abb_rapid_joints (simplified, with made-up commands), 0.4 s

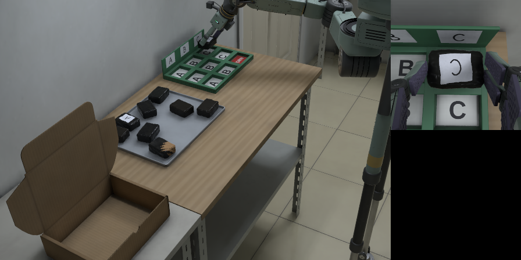R joints 68 87 -81 91 -107 68 26, 875 -222 80, 57 -2 -82, -3 -100 0, 75. Torso joints 617. Base. Camera -66 1415 999, 43 -68 -59, -86 -50 -5
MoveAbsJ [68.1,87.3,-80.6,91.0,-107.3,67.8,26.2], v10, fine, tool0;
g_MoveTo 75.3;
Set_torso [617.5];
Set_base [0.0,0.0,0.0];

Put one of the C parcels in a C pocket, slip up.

MoveAbsJ [68.1,87.3,-80.7,90.8,-107.6,67.6,26.4], v10, fine, tool0;
g_MoveTo 71.9;
